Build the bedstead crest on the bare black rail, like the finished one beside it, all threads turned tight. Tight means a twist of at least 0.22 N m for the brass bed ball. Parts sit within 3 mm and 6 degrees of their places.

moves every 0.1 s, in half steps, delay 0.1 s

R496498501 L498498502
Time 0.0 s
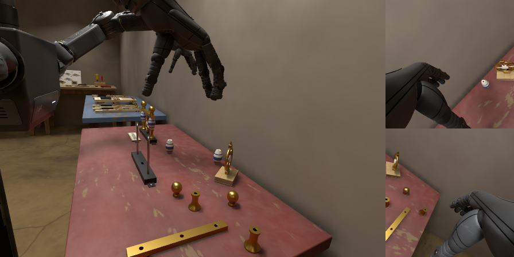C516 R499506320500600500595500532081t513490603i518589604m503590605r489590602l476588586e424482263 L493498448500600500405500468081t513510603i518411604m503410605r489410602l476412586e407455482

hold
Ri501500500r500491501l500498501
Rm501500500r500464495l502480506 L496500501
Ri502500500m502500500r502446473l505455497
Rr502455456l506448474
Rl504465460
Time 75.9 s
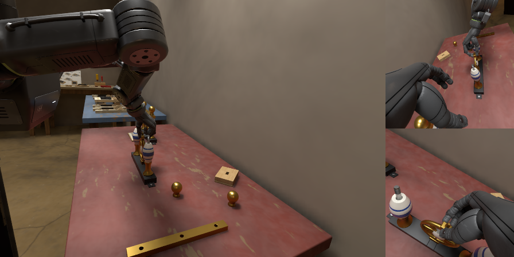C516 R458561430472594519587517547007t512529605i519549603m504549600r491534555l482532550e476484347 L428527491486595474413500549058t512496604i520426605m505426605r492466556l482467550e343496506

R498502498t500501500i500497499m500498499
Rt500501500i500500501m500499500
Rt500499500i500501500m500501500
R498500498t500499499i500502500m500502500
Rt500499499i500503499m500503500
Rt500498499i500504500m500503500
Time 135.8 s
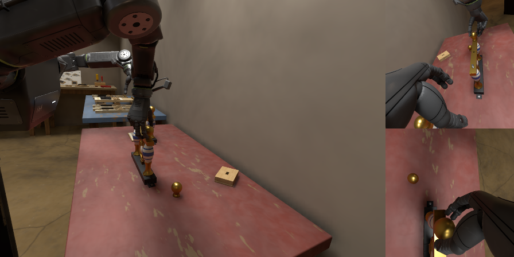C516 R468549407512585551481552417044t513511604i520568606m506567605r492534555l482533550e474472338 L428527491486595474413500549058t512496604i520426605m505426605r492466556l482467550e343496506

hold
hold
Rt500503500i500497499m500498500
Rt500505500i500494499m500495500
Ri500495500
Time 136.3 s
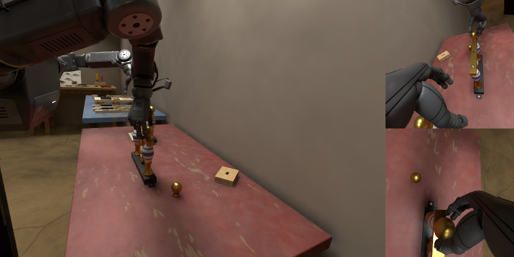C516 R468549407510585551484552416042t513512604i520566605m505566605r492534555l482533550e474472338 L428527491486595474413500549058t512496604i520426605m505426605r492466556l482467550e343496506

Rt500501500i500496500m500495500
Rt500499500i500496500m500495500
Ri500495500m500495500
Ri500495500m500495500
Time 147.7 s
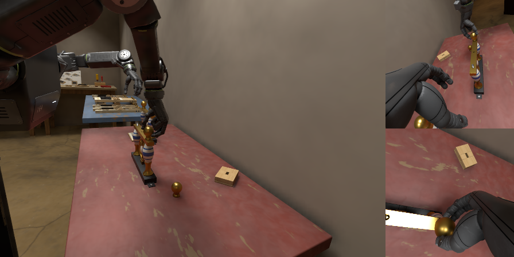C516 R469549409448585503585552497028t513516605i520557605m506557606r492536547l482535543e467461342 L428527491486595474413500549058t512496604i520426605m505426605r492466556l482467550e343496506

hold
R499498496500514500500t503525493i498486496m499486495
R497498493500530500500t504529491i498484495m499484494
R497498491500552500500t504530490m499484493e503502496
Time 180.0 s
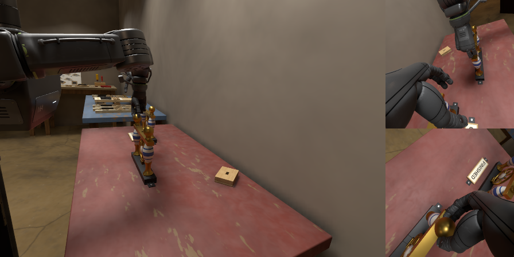C516 R447549452518585450470553579029t511516604i520557605m505557605r492535547l482534543e460488383 L423527508485596475415500552058t512496604i520426605m505426605r492466556l482467550e342492505

R509498493500636500500e515508484
R508498491500636500500e513498482
R508498489500638500500t507517497r500501500
R506498489500638498500
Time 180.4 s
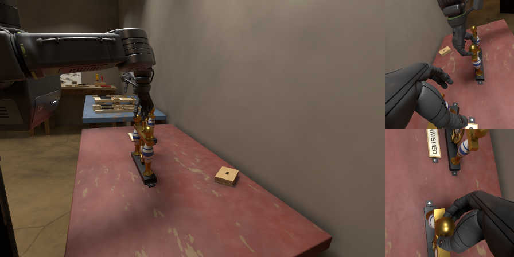C516 R448549452476585453537553576029t511517604i520558605m505558606r491535547l482535543e462488381 L423527508485596475415500552058t512496604i520426605m505426605r492466556l482467550e342492505

R502498486500636498500e509492485
R500498486500636498500e508496487
R498498486500636500500e506492489
R496498485500636500500e501486494
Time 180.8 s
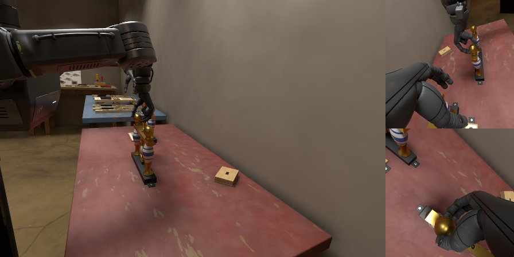C516 R448549451450585485581553526029t513517605i520558606m505558606r491536547l482535543e464486377 L423527508485596475415500552058t512496604i520426605m505426605r492466556l482467550e342492505

R494498485500636500500e496482499
R494498487498634500500t504516496i498490497e491480503
R494498489498614500500
R493498491498590500500
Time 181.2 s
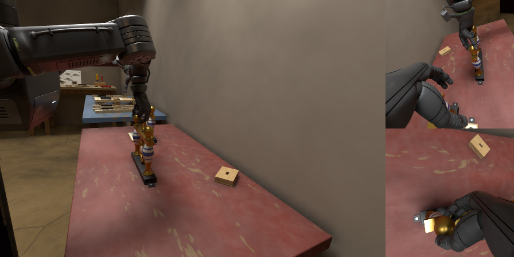C516 R448549450454585526575553459029t514517605i520559606m505558606r491536547l482535543e464482376 L423527508485596475415500552058t512496604i520426605m505426605r492466556l482467550e342492505

R495498493500554500500
R499498496500526500500
Rt502516497i499490498
hold
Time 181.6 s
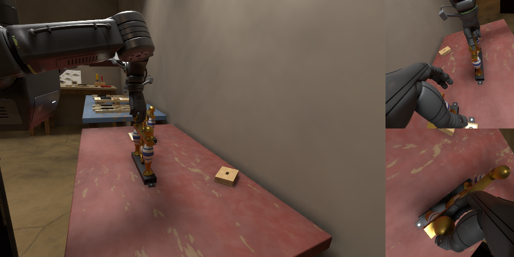C516 R447549450468585542553553433029t514517605i520559605m505557605r491536547l482535543e463481377 L422527508485596475415500552058t512496604i520426605m505426605r492466556l482467550e342492505

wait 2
Rt501508499i499495499m500496499
Rt500501500i500501500m500500501
Rt500499500m500501500
R498498498500496500500t500499500i500502500m500502500
R500498498500478500500t501498500i500502500m500502499
R502498500500452500500t501498500i500503500m500503500
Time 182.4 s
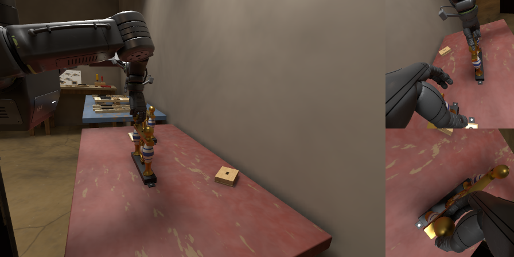C516 R448548450468585541552552433033t513515605i520560606m505559606r491536547l482535543e463481377 L423527508485596475415500552058t512496604i520426605m505426605r492466556l482467550e342492505

R504498503500418500500t500494500i500506500m500508500r500499503l500499503
R505498507500390500500t499497500m500507500e504516501
R503500509502372500500r500498506l501498505
R500500510502366500500t500501500r500500503l500500503
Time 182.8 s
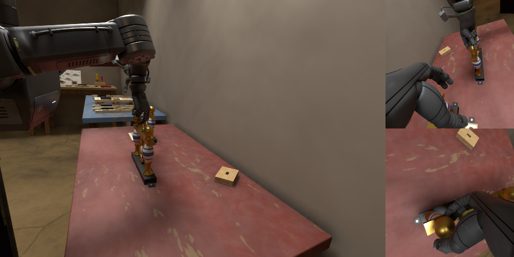C516 R448548451454585525575552459043t513511605i520566606m505566606r491535549l482534545e464483376 L423527508485596475415500552058t512496604i520426605m505426605r492466556l482467550e342492505

R498500510502364500500r500500503e500526510
R496498510500364500500r500500502l500500501e496524513
R492498509500362498500l500500501e491518517
R491498507502362498500
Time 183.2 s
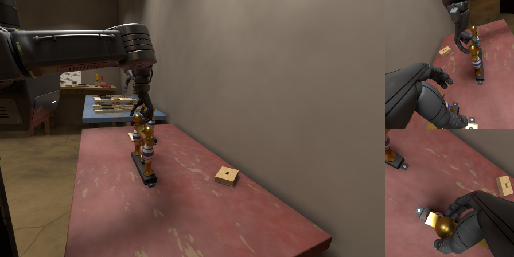C516 R448548452449585484581553525043t513511605i520567606m505567606r491535553l481534548e465487378 L423527508485596475415500552058t512496604i520426605m505426605r492466556l482467550e342492505

R489498506502364500500r500500501l500500501
R489500502500364500500r500500501
R488500502500364500500e487518520
R486500500500362500500e483500519
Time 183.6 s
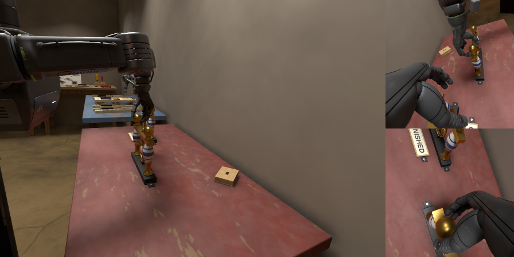C516 R447548452476585453537553576043t513511605i520567606m505567606r492534554l481534549e463491380 L423527508485596475415500552058t512496604i520426605m505426605r492466556l482467550e342492505

R484498497502362500500r500499501e485496518
R485498493502364500500e489504514
R487498490500364500500e492504509
R490498488500364500500l501499501e492500509
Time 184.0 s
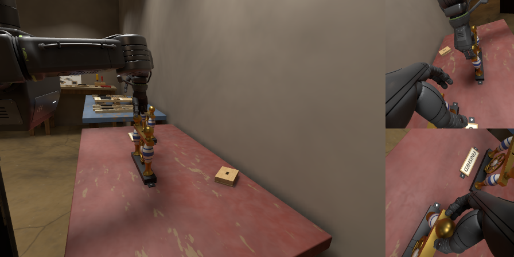C516 R446548452518585451470553580043t513511605i520567606m505567606r492534555l481534549e461491383 L422527508485596475415500552058t512496604i520426605m505426605r492466556l482467550e342492505

R492498489500364500500e495500503
R492500487500362500500e498498502
R494500485500362500500e498488500
R497498483500364500500e501484496
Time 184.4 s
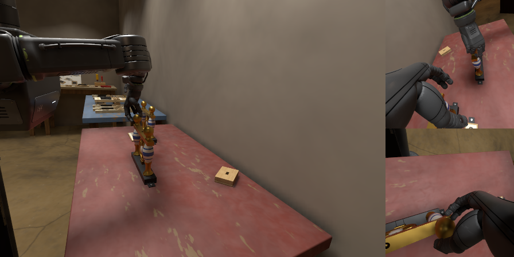C516 R446548452548585479422553533043t513511605i520567606m505567606r492533556l482533550e461491384 L423527508485596475415500552058t512496604i520426605m505426605r492466556l482467550e342492505

R501498484500364500500e501478494
R505498485500364500500e501476492
R506498487500364500500e502474490
R506498489500364500500e502474488
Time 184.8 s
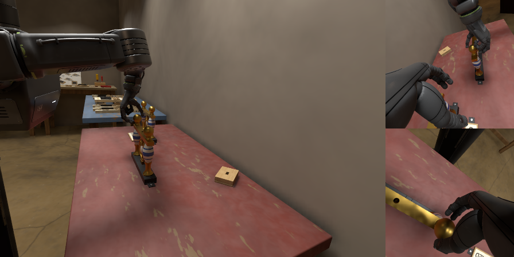C516 R446548451548585521422553466043t513511605i520567606m505567606r492533556l482533550e461487382 L423527508485596475415500552058t512496604i520426605m505426605r492466556l482467550e342492505

R508498489500364500500e504478488
R510500491500366500500e504482488
R509500493500386500500e504488490
R507498495500410500500e503494494
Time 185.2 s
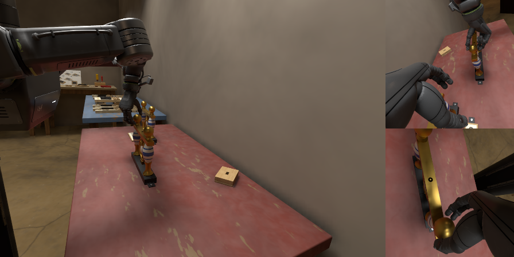C516 R447548450518585550471553420043t513511605i520567606m505567606r492533556l482533550e462483379 L423527508485596475415500552058t512496604i520426605m505426605r492466556l482467550e342492505

R503498496500446500500
hold
R498500498500492500500
hold
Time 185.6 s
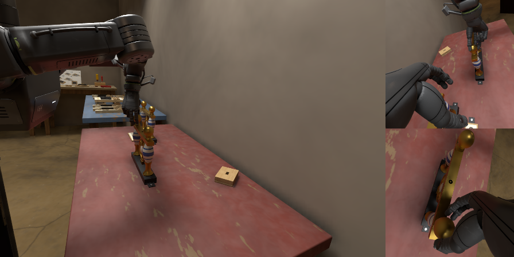C516 R447548450497585553504553415043t513511605i520567606m505567606r492533556l482533550e463482378 L423527508485596475415500552058t512496604i520426605m505426605r492466556l482467550e342492505

hold
hold
Rt500505500i500495500m500494500
hold
Rt500505500i500495500m500494500
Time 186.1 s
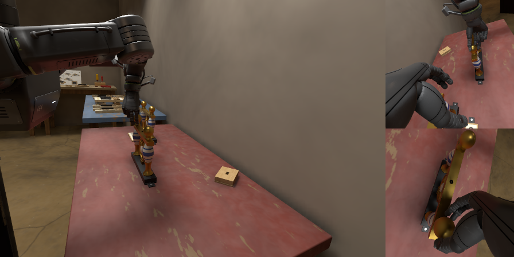C516 R447549450497585552505553415039t513513605i520565606m505565606r492533556l482533550e463482378 L423527508485596475415500552058t512496604i520426605m505426605r492466556l482467550e342492505

Rt500500499i500494500m500494500
Ri500494500m500494500
Ri500494500m500494500
Ri500499499m500494499
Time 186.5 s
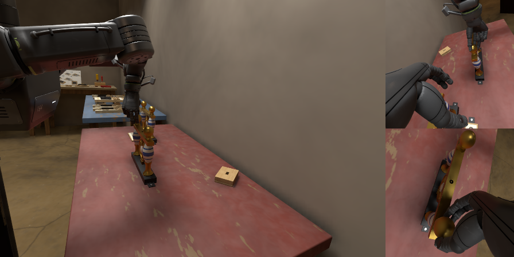C516 R447549450497585552505553415032t513514604i520559606m505558606r492533556l482533550e463482378 L423527508485596475415500552058t512496604i520426605m505426605r492466556l482467550e342492505

R498498498500504498500t500506500i500496499m500497499
R496498499500524498500t500513498i499494498m500496497r500500498l500500498
R494496499500548500500m500496498
R490498498500582500500m500495498r500500497l501500498
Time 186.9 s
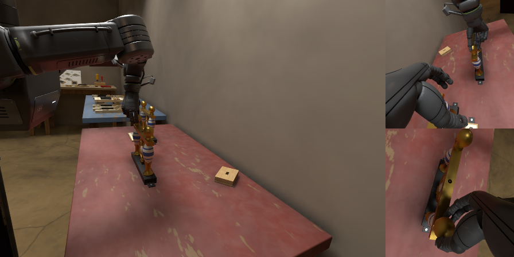C516 R447549450501585552499553415030t512515604i520558605m505557605r492533555l482533549e463482378 L423527508485596475415500552058t512496604i520426605m505426605r492466556l482467550e342492505

R488498500500610500500t502510499l501500498
R488498502500628500500t503509499m500494498r500500498
R487498504500634500500t503510499r500500498l500500498e491520519
R489498504500636500500
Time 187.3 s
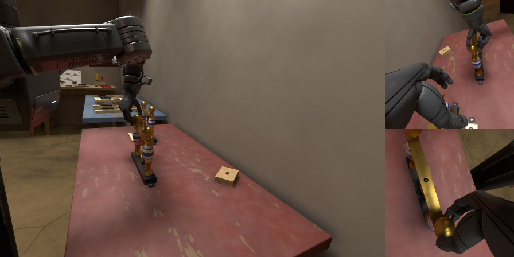C516 R446549451532585541448552432030t512515604i520558605m505557605r492533552l483533547e461482381 L423527508485596475415500552058t512496604i520426605m505426605r492466556l482467550e342492505

R491498507500636500500r500500498l500500498
R495496507502638500500t503513498i499494499r500500498e494516513
R497496508502638500500t504514498i499493499m500494498r500500498l500501498
R499498508502636500500t504516497i499492498m500493497r500501498e498522510
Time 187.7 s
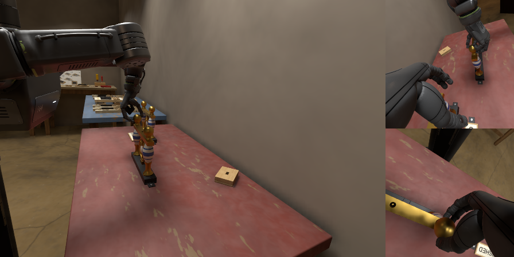C516 R446549451552585505415553491030t511515604i520558605m505557605r492533550l482533545e460485383 L423527509485596475415500552058t512496604i520426605m505426605r492466556l482467550e342492505

R501498508500636500500t505515497
R503498507500636500500l500501499e502518502
R505498505500638500500r500501499
R508496503502638500500
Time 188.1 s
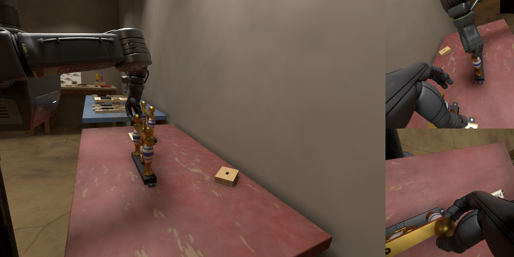C516 R446549452540585465435553555029t511515604i520557605m505557605r492534549l482534544e459488384 L423527508485596475415500552058t512496604i520426605m505426605r492466556l482467550e342492505

R508496501502636498500e507504493
R508496499500636498500e508502489
R509498495500636500500t506515497r500501499l500501499e508494489
R509498493500636500500e510496487
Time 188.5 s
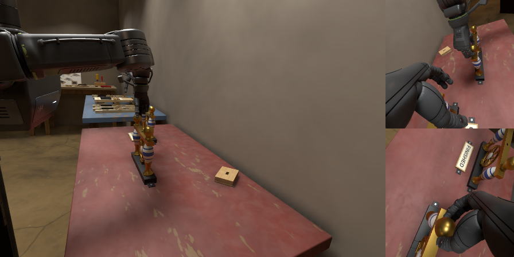C516 R447549452502585447495553585029t511516604i520558605m505557605r492535548l482535543e461488383 L423527508485596475415500552058t512496604i520426605m505426605r492466556l482467550e342492505

R508498491500636498500e513500484
R506498489500638498500e511494486
R506498489500638498500
R504498487500636500500
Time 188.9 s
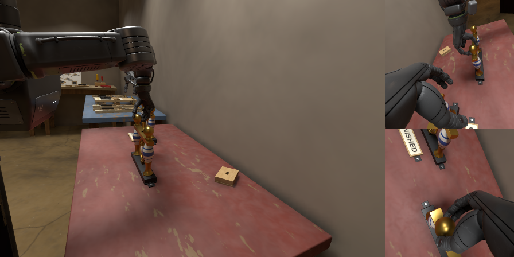C516 R448549452463585462558553562029t513516604i520558605m505558605r492535547l482536542e463487380 L423527508485596475415500552058t512496604i520426605m505426605r492466556l482467550e342492505

R500498486500636500500
R498498486500636500500e506492489
R496498485500636500500e505498493
R494498485498636500500e501494496
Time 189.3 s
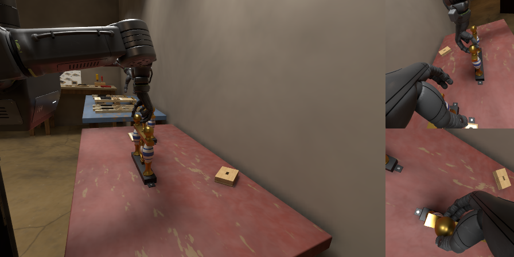C516 R448549451447585500585553501029t513516604i520558605m505558605r492535547l482536542e464485377 L423527508485596475415500552058t512496604i520426605m505426605r492466556l482467550e342492505

R492498485498634500500e496488501
R492498489498616500500e493488505
R493498491498590500500e493490505
R495498493500554500500
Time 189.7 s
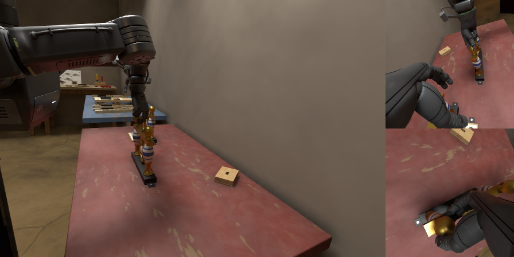C516 R448549450461585536563553443029t514516604i520558605m505558605r492535547l482536542e464483376 L422527508485596475415500552058t512496604i520426605m505426605r492466556l482467550e342492505

hold
R499498496500508500500
hold
hold
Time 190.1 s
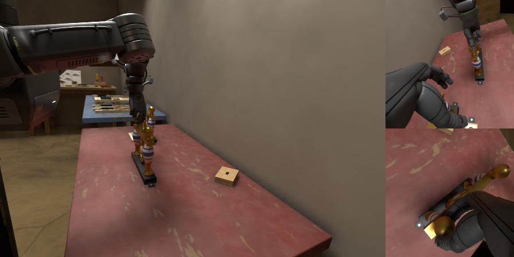C516 R447549450468585542552553433029t514516604i520558605m505557605r492535547l482536542e464482376 L422527508485596475415500552058t512496604i520426605m505426605r492466556l482467550e342492505

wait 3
R500496498t502514497i499491498m499493498r499501500
hold
R501496496
hold
hold
Rt501511498i499493498m500495498
Rt500504500i500498500m500498500
Rt500499500i500501500m500501500
R500496498500496500500i500502500
R500498498500478500500t501499500i500502500m500502500
R502498500500452500500t501498500i500502500m500503500
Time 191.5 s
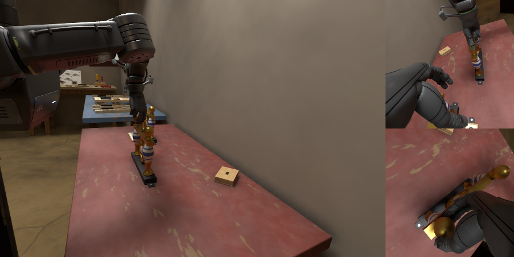C516 R448549450467585541553553434033t513514605i520560606m504559606r491536547l482536542e464482376 L423527508485596475415500552058t512496604i520426605m505426605r492466556l482467550e342492505

R504498503500418500500t500495500i500507500m500508500r500499501l500499501
R505498507500390500500r500500503l501497502e504518501
R503500509502372500500t499498500m501506500r500498505l500499503
R500500510502366500500t499501500r500499503l501499505e498516510
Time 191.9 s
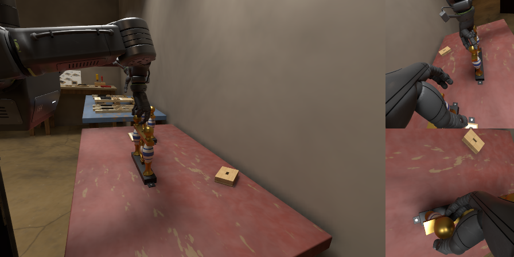C516 R448549451451585520578553467044t514510605i520566606m504566606r491536549l482534544e465484376 L423527508485596475415500552058t512496604i520426605m505426605r492466556l482467550e342492505

R498500510502364500500r500498504
R496498510500364498500l500500503
R494498509500362498500r500499503
R491498507502362500500l500500501
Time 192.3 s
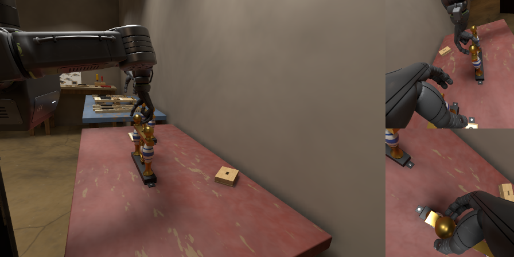C516 R448549452451585479578553533044t513511605i520567606m505568606r491534553l482533548e465487377 L423527508485596475415500552058t512496604i520426605m505426605r492466556l482467550e342492505

R489498506502364500500e491524519
R487498504502364500500r500500501e489520520
R486500502500364500500l500500501e484512524
R486500498500362500500e482498523
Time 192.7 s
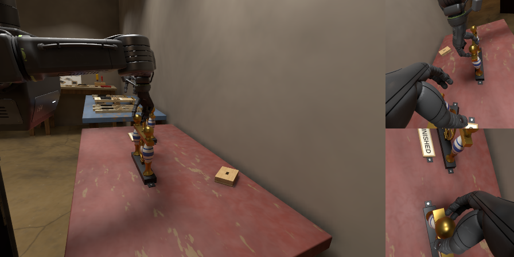C516 R447549452481585451529553580044t513511605i520567606m505568606r491533555l482533549e463491380 L423527508485596475415500552058t512496604i520426605m505426605r492466556l482467550e342492505

R487498496500362500500e485498518
R487498494502364500500e489506514
R487498492502364500500l501499500e490496513
R490500488500364500500e493498507
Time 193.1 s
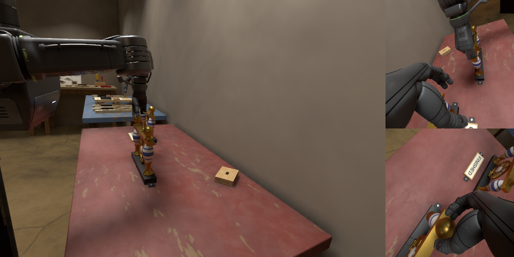C516 R446549452523585453462553576044t513511605i520567606m505568606r491533555l482533550e461492383 L422527508485596475415500552058t512496604i520426605m505426605r492466556l482467550e342492505

R492498487500364500500e495498505
R492500487500364500500e497500504
R494498485500362500500e500494498
R496498485500362500500e501486494
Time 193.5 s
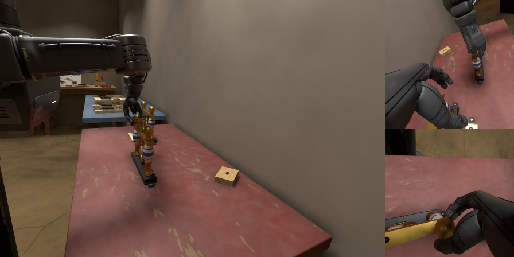C516 R446549451550585484419553525044t513511605i520567606m505568606r491533555l482532550e461491383 L423527508485596475415500552058t512496604i520426605m505426605r492466556l482467550e342492505

R501498484500364500500e501478494
R503498484500364500500e501474492
R506498487500364500500e502474490
R506500489500364500500e502476488
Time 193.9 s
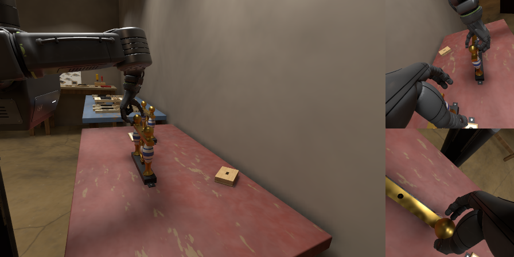C516 R446549450546585526426553458044t513511605i520567606m505568606r491533555l482532550e461488382 L423527508485596475415500552058t512496604i520426605m505426605r492466556l482467550e342492505

R508500489500364500500e504480488
R510498491500366500500e504480487
R509498493500386500500e504486490
R507498495500410500500e503492494
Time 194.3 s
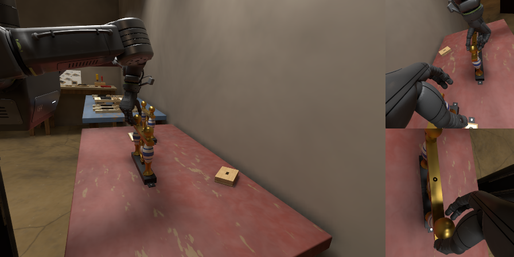C516 R447549450513585551478553418044t513511605i520567606m505568606r491533555l482532550e462484379 L423527508485596475415500552058t512496604i520426605m505426605r492466556l482467550e342492505

R503498496500446500500
hold
R498500498
hold
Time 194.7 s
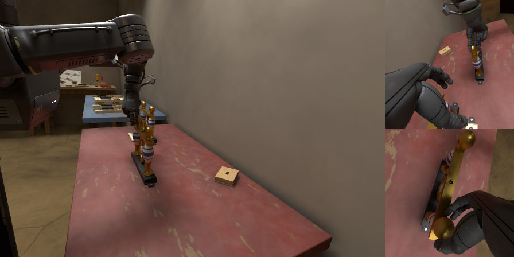C516 R447549450497585553505553415044t513511605i520567606m505568606r491533555l482532550e463482378 L423527508485596475415500552058t512496604i520426605m505426605r492466556l482467550e342492505

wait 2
Rt500505500i500495500m500494500
hold
Rt500505500i500495500
Rt500499500i500494500m500494500
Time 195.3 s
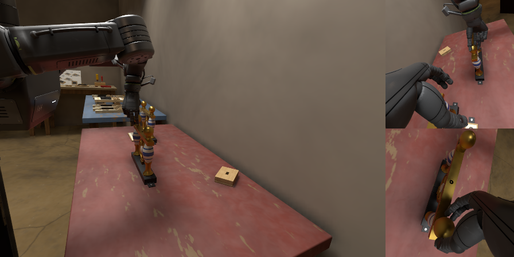C516 R447549450497585553505553415037t513514605i520564606m505563606r491533555l482532550e463482378 L423527508485596475415500552058t512496604i520426605m505426605r492466556l482467550e342492505

Ri500494500m500494500
Ri500494500m500494500
Ri500499500
R498498498500504500500t500507499i499497499m500497498
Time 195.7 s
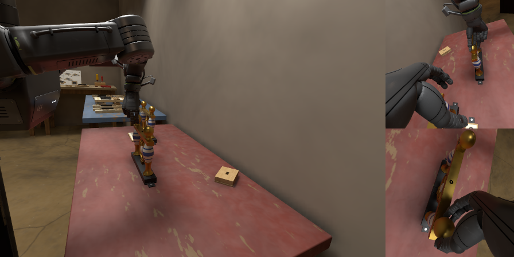C516 R447549450497585553505553415033t513513605i520559606m505558606r491533555l482532550e463482378 L423527508485596475415500552058t512496604i520426605m505426605r492466556l482467550e342492505

R496498499500522500500t501513498i499494498m500495497r500501498l500501498
R494498499500548500500t501515498i499493498m500494497r500500497l501500498
R492498499500582500500t501510499i500494499
R488498500500610500500r500500498l501500498
